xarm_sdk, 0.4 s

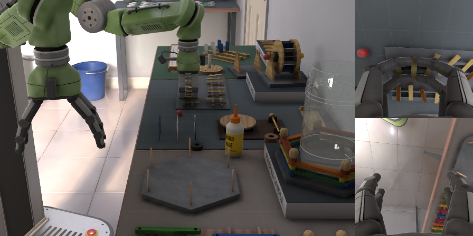R 462 -417 129, 0 0 -100, 89 45 0, 126, tips 18 -74 147, 18 74 147, -18 74 147, -18 -74 147. L 510 164 17, 0 0 -100, -34 94 0, 5, tips 19 11 130, 18 -10 131, -18 -11 131, -18 11 131. Base. Camera 951 -1079 503, -33 86 -39, 93 35 -1
right.set_servo_cartesian([461.8, -417.1, 128.6, -180.0, 0.1, 117.0])
right.set_gripper_position(850)
right.move_thumb(18.4, -73.8, 146.7)
right.move_index(18.4, 73.7, 146.7)
right.move_middle(-18.4, 73.7, 146.7)
right.move_ring(-18.4, -73.7, 146.7)
left.set_servo_cartesian([509.5, 163.9, 16.6, 179.9, -0.1, -159.9])
left.set_gripper_position(36)
left.move_thumb(18.7, 11.1, 130.2)
left.move_index(18.4, -10.2, 130.8)
left.move_middle(-18.4, -10.5, 130.9)
left.move_ring(-18.4, 10.9, 131.0)
base.move(0.0, 0.0, 0.0)

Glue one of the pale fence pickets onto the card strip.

right.set_servo_cartesian([461.7, -417.0, 128.7, -180.0, 0.2, 117.0])
left.set_servo_cartesian([478.4, 217.8, 47.5, 179.9, -0.1, -159.9])
left.set_gripper_position(0)
left.move_thumb(18.7, 8.4, 128.2)
left.move_index(18.4, -4.8, 127.6)
left.move_middle(-18.4, -4.8, 127.5)
left.move_ring(-18.4, 4.5, 127.4)
base.move(-0.1, 0.1, 0.0)
